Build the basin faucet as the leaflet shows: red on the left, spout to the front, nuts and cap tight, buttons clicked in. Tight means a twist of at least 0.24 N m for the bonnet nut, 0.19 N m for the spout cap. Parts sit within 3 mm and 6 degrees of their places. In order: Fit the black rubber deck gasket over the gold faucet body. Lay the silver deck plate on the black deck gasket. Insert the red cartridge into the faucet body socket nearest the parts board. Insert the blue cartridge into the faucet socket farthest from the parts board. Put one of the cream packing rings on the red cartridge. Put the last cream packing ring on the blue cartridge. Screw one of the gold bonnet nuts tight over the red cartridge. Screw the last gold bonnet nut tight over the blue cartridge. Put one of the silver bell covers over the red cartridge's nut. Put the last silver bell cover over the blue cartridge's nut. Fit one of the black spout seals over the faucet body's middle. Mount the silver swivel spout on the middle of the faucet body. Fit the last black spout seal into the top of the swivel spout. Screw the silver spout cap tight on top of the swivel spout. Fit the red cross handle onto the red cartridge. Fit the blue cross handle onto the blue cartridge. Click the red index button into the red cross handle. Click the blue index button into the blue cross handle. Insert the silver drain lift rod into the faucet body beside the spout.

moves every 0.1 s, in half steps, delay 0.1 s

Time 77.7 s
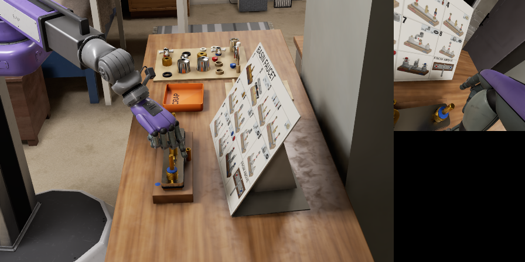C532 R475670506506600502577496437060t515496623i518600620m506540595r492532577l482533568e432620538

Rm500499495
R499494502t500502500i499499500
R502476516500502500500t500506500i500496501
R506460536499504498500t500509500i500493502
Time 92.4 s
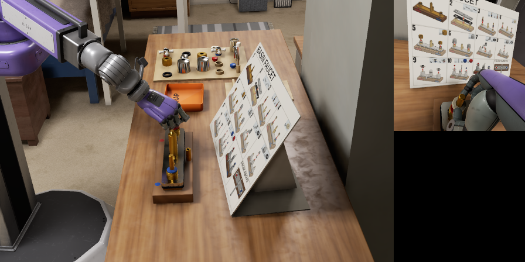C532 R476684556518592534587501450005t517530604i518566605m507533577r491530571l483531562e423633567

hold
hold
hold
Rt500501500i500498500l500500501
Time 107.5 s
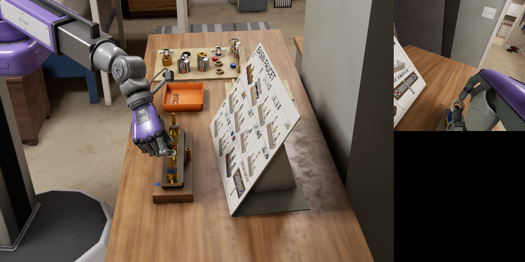C532 R477674505542591499499499400004t517528605i519561604m507533577r492529570l483531562e435627551

R501508502
R501510502
hold
hold
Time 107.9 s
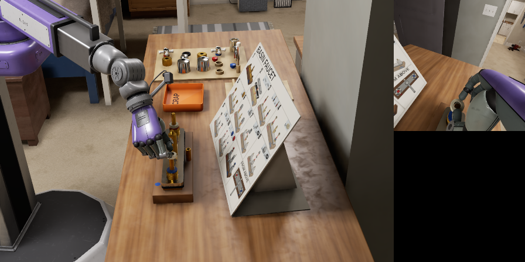C532 R477675505543590499499500400004t517528605i519561604m507533577r492529570l483531562e434628550

hold
hold
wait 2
R499498502
hold
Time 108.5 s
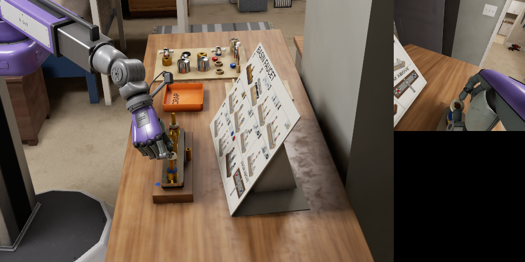C532 R477675505543590499499500400004t517528605i519561604m507533577r492529570l483531562e434629550

hold
hold
R498518501
R498536501
R498546501
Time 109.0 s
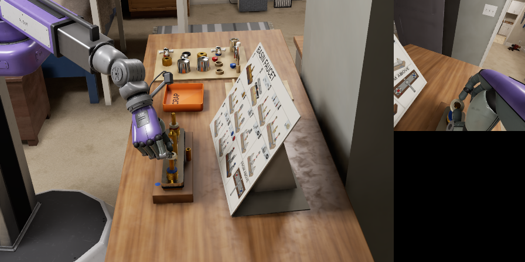C532 R477676505543590499499500400004t517528605i519561604m507533577r492529570l483531562e434629551

R498540501
R498524501
hold
hold
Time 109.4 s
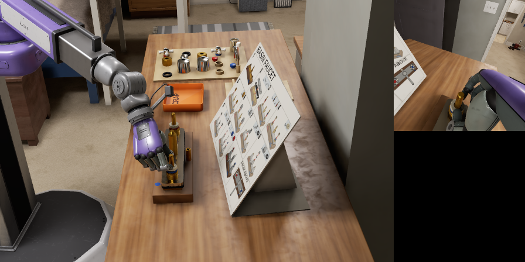C532 R476684505543590499499500400004t517528605i519561604m507533577r492529570l483531562e434636550

hold
R500500500502502499500t500501499i500498499r499500500l500500501
Rt499500500i500501500r500500499l500500499
Rt500499500r500500499l501500500
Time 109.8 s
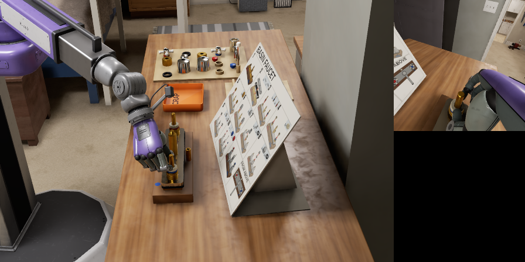C532 R476685505543590500498500400004t517528605i519562604m507533577r492529570l483531562e434636550

R498498501498498501500r501500500l501500500
Rt500497500i499505501m500501503r500500503l500500502
R498494501t500494501i499508501m500502506l499501504
R500472500t499494501i498509501m499502507r499502504l499501505
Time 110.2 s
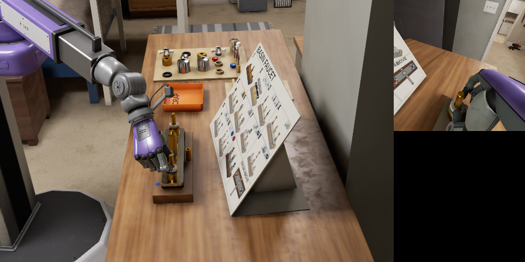C532 R476685505543590499499500400008t517526605i518565605m507534579r492529572l483531563e434636550

R500450500t500497500i499506500m499502506r499501503l500501504
R499442502t500500499r500501503
R499450502m500501502r500501503l500501502
R500470500l500501502
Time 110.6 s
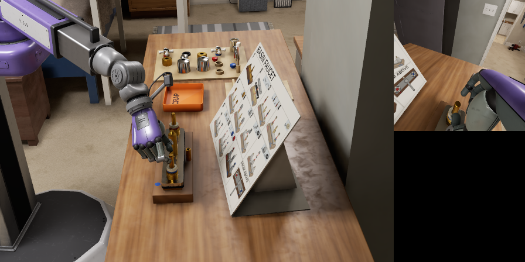C532 R476676505543590499499500400017t517522605i517572605m506536586r492531576l482532567e434630550

Rl500501503
hold
Rl500500501
Rl500500501
Rt500500501i500501502m500501501
Rt501496506i499508509m499505507
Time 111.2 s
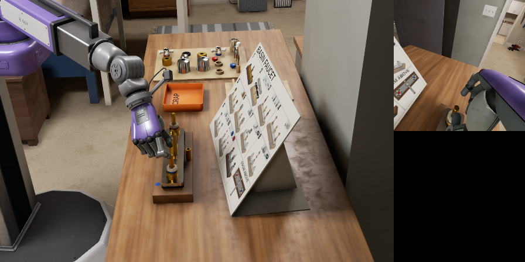C532 R476673505543590499499500400017t517522605i517573605m506536586r491532578l482533570e434627550

Rt502485514i501519514m498524528
Rt499475515i504526511m499544534
Rt496474510i506521504m501553526
Rt498483504i506511500m502540511
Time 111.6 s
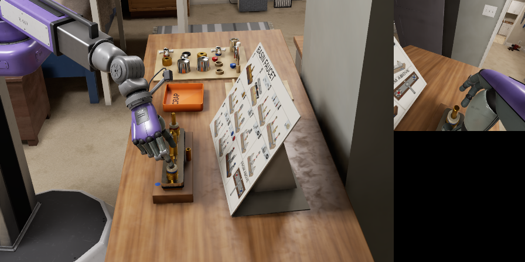C532 R477673505543590499499500400065t517503620i519597620m505569619r491532578l482532570e434627550

Rt500492501i503504499m501527501
Rt501497500
Rt499499500
R500484506500498500500t499503499i500497501m500497499
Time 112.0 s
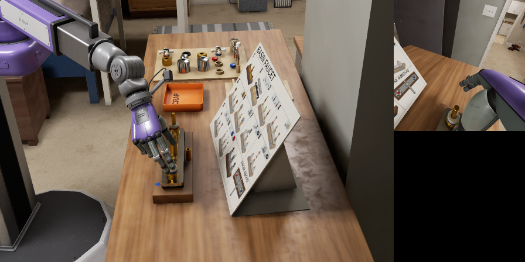C532 R477673505543590499499500400093t516490622i523603619m506604623r491532578l482532570e434627550

R502458516498494501500t499507500i500494502m500492500
R510444541492484502500t500509500i500491503m500490500
R519446574487472504500t500510500i500490503m500489500
R526462601483462507500t500511500i500490502m500489500
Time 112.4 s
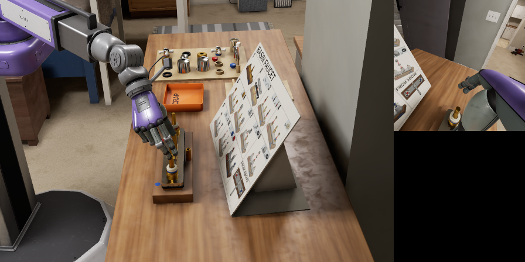C532 R478666510542591499506496400082t515498622i523596621m506595623r491532578l482532570e434622553

R530482612481456507500t500511500i500490501m500489500
R531498616481452507500t500510500i500489501m500489500
R531508616481452507500t500507500i500495500m500495500
R531512616483452507500t500506500i500497500m500495500
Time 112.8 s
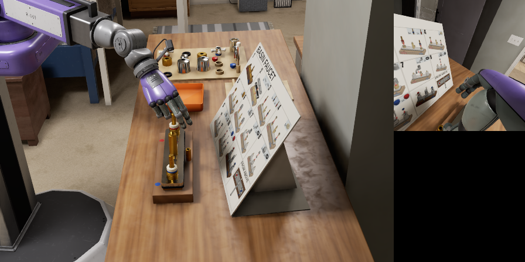C532 R484663533537593499536485408056t515511622i523583623m506581623r491532578l482532570e432619570

R531512618483452507500t500505500i500499500
R531512618483450507500t500499500i500497500
R533512615485450506500t500501500
R532512614487452506500
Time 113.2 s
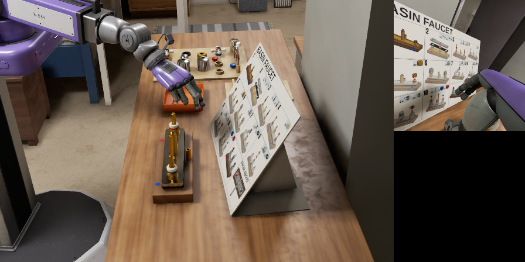C532 R490665556532595498565477428049t515515622i523580623m506578623r491532578l482532570e432622585

R533512615487452506500i500501500m500498500
R531512618488450508500t500509498i500497500m500495499r500499497l501499498
R531512618488450508500t500501500i500499500m500501500r500499500l500500501
R533512615490450507500t500504499i500497500m500499499r500499499l501500500
